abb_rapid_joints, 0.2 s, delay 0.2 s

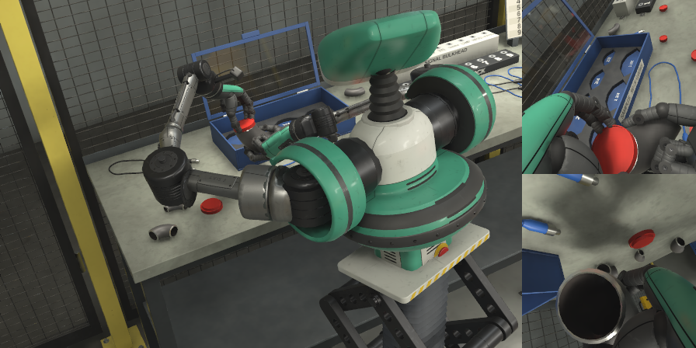R joints 76 46 -84 130 13 -56 -60, 521 -13 144, 100 7 2, -3 71 -71, 45, tips 23 22 123, 25 83 125, 7 82 126, -10 43 55, -22 42 50. L joints 96 34 -74 86 104 -70 -7, 529 17 197, -19 -9 -98, -48 88 1, 52, tips 16 -17 124, 24 -83 125, 6 -85 125, -10 -40 63, -21 -40 57. Torso joints 236. Base. Camera -673 829 977, 68 -48 -55, -63 -77 -11
T_ROB_R: MoveAbsJ [75.6,45.9,-83.8,129.6,13.2,-55.9,-60.0], vmax, fine, tool0;
T_ROB_R: g_MoveTo 45.4;
T_ROB_R: Set_thumb [23.3,22.3,123.2];
T_ROB_R: Set_index [25.2,82.8,125.0];
T_ROB_R: Set_middle [6.8,82.4,125.7];
T_ROB_R: Set_ring [-9.7,43.1,55.1];
T_ROB_R: Set_little [-22.1,41.9,50.4];
T_ROB_L: MoveAbsJ [95.8,34.2,-74.0,85.7,104.4,-70.4,-7.3], vmax, fine, tool0;
T_ROB_L: g_MoveTo 52.3;
T_ROB_L: Set_thumb [15.5,-16.7,124.2];
T_ROB_L: Set_index [24.5,-83.0,125.2];
T_ROB_L: Set_middle [6.2,-84.9,124.9];
T_ROB_L: Set_ring [-9.5,-40.4,62.8];
T_ROB_L: Set_little [-21.2,-39.5,56.8];
Set_torso [236.2];
Set_base [0.0,0.0,0.0];

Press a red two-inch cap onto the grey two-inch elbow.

T_ROB_R: MoveAbsJ [75.7,46.0,-83.7,129.7,13.5,-56.0,-60.1], vmax, fine, tool0;
T_ROB_R: g_MoveTo 30.3;
T_ROB_R: Set_thumb [17.4,54.2,112.2];
T_ROB_R: Set_index [22.4,61.7,122.0];
T_ROB_R: Set_middle [5.8,61.7,119.8];
T_ROB_R: Set_ring [-9.9,42.9,55.2];
T_ROB_R: Set_little [-21.7,41.9,50.4];
T_ROB_L: MoveAbsJ [96.5,34.2,-74.2,85.5,104.9,-70.6,-7.3], vmax, fine, tool0;
T_ROB_L: g_MoveTo 37.3;
T_ROB_L: Set_thumb [17.5,-49.2,115.5];
T_ROB_L: Set_index [22.3,-65.1,123.2];
T_ROB_L: Set_middle [6.2,-67.1,122.0];
T_ROB_L: Set_ring [-9.5,-40.4,58.9];
T_ROB_L: Set_little [-21.1,-40.7,53.9];
